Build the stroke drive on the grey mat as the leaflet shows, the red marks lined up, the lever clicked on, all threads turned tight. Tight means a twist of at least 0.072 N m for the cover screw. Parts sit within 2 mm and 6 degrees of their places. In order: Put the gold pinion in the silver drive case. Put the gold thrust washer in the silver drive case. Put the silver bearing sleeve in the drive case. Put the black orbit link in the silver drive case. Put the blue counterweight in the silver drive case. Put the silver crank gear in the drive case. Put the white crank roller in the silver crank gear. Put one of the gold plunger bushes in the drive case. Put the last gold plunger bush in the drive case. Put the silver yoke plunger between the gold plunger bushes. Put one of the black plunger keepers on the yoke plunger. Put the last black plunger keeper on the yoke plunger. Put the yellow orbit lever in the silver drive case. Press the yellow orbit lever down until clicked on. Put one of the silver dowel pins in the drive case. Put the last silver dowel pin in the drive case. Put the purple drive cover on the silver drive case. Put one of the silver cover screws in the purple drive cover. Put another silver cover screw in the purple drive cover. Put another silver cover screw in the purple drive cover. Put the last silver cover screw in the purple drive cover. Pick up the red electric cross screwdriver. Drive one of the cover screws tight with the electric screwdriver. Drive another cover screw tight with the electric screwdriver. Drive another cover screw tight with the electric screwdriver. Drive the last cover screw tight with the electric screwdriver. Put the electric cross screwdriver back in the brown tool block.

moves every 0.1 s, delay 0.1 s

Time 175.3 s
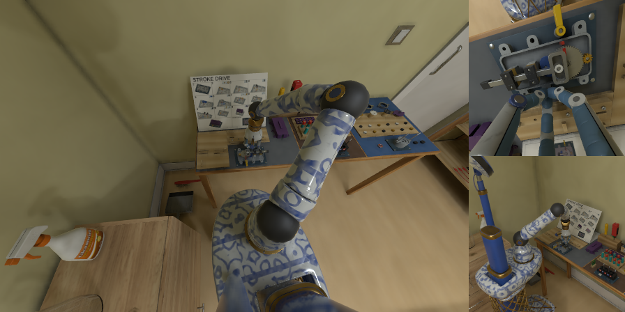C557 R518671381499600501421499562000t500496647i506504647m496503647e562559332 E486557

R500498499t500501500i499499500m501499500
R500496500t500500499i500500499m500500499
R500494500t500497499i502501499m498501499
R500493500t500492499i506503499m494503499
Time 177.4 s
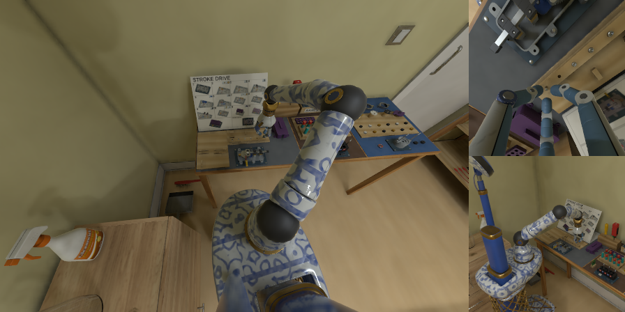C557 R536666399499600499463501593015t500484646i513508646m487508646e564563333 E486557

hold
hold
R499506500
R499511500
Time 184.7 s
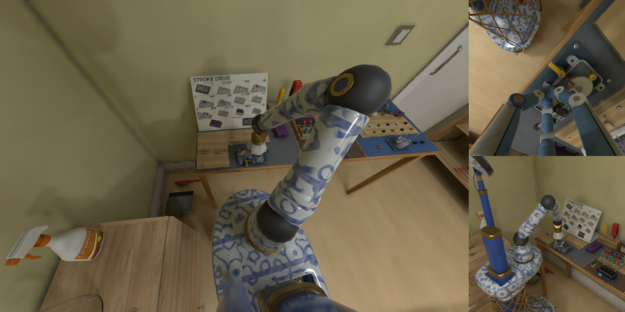C557 R521669360500600501472499596000t500495647i506504646m495504647e554544319 E486557

R501508499
R501509499
R501510499
R501511499
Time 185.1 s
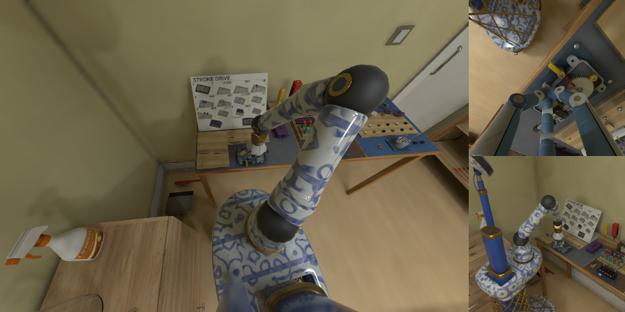C557 R521670360500600501471499596000t500496647i506504646m495504647e554544320 E486557

R501512499
hold
hold
R500507499
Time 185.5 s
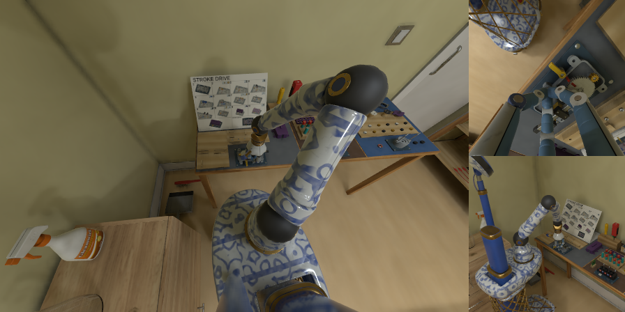C557 R521671360500600501471499596000t500495647i507504646m495504647e554544320 E486557

R500504499m503497499
R500501500t500501500i499499500m501499500
R500499500t500499500i501500500m500501500
R500497500t500498500i501501500m499501500
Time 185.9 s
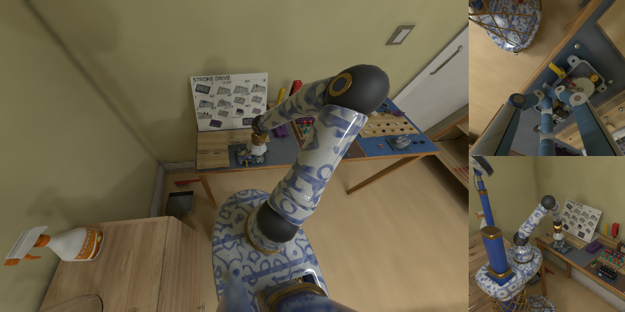C557 R521670359500600501472499596000t500495647i508504647m494504648e554544319 E486557

R500495500t500498499i502501499m499501499
R500496500t500496500i503502500m497502500
Rt500491500i507504500m493504499
Ri505503500m494503499
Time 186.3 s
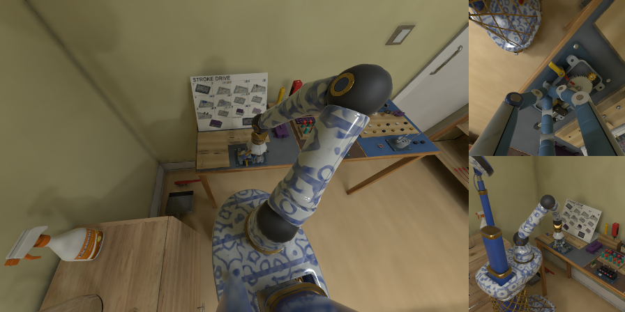C557 R521668359500600500471499596004t500492647i510506646m492505647e554543318 E486557

Ri502502500m495502500
hold
hold
R500493500
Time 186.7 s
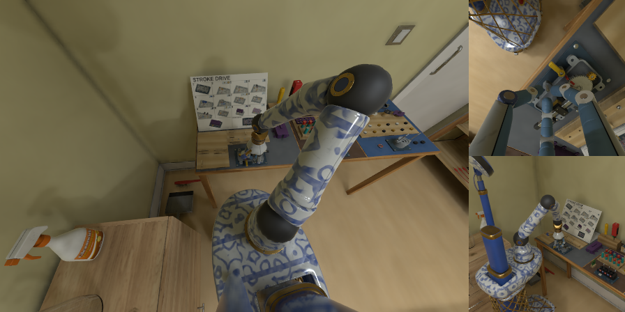C557 R521668359500600500472500596015t500485647i513508646m487508647e554543318 E486557

R500486500
R500483501
R501484503499500500500
R501490502
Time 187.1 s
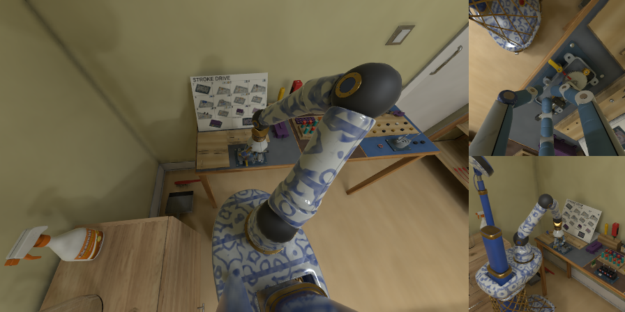C557 R521662360500600500472500596015t500484647i513508646m487508647e554541314 E486557

hold
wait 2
Rt500503500i500500501
Rt500514499i496499501m500500503
Rt500532494i500502506m497501507
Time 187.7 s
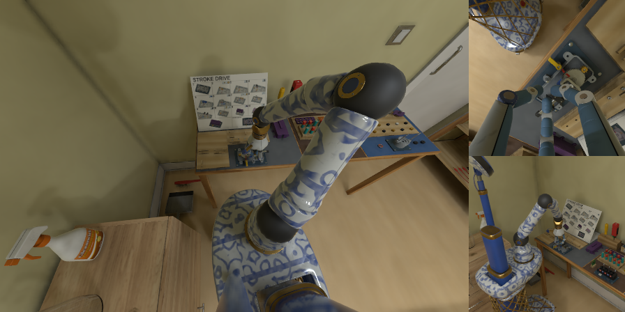C557 R521661360500600500472500596015t500485647i513508646m487508647e554540313 E486557

Rt500540487i501505508m497500508
Rt500533486i501504506m500499505
Ri497501502m503498501
Ri496498500m502499500
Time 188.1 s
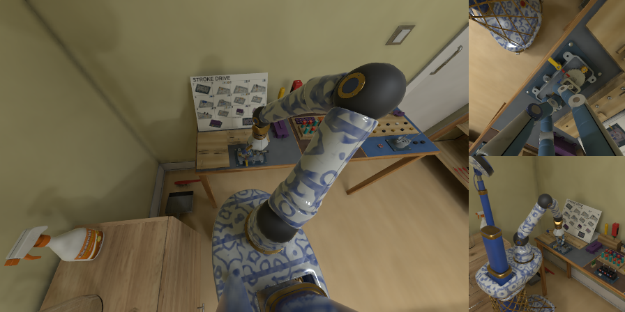C557 R521661360500600500472500596026t500523637i515513655m482509655e554540313 E486557

Rt500505496i499500500
hold
R499499497503492499500
R497498491508478497500e494490486
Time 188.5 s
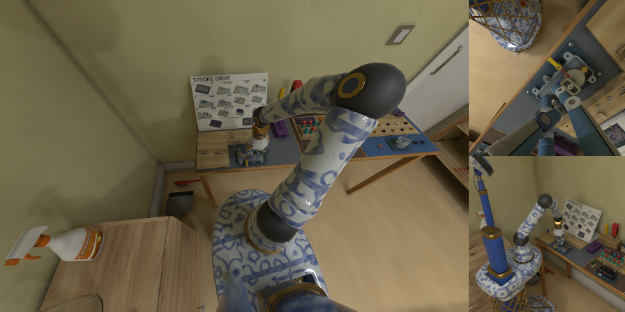C557 R521661360500600500472500596028t500532632i512512655m484508655e554540313 E486557

R496500487511468495500
R497507488512466493500
R497513491509474494500
R497515495504488497500
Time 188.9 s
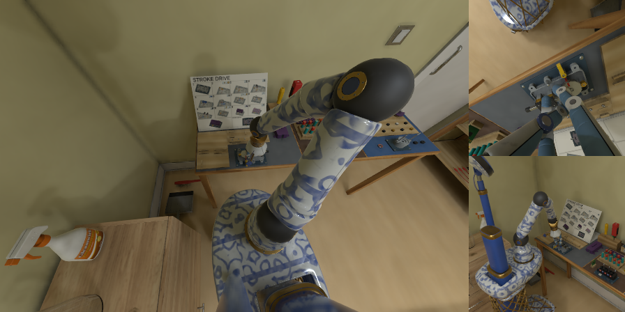C557 R520662356504599516435491575030t500533630i513512655m484508655e548535308 E486557

R499513498
R500510499500500500500
R501507499
R501506500
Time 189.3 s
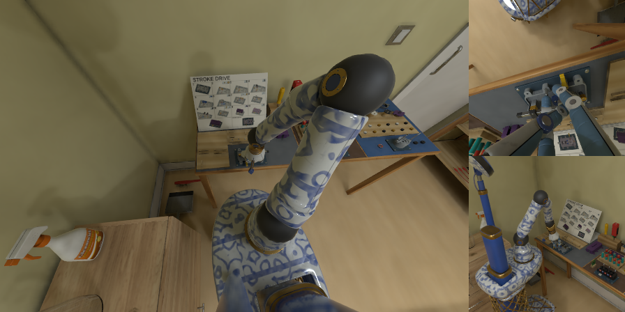C557 R519667355504598519427490567030t500533630i513512655m484508655e545536311 E486557

R500506500m501499500
R501508500
R501510500
R501512500
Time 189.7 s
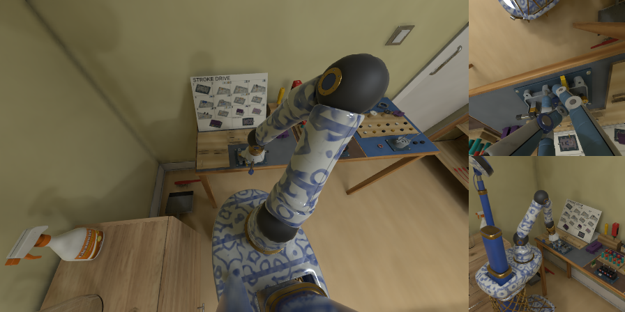C557 R519669355505598521427489567030t500533630i513512655m485509655e544537313 E486557

R501514499m501498500
R500516499
R500514500
hold
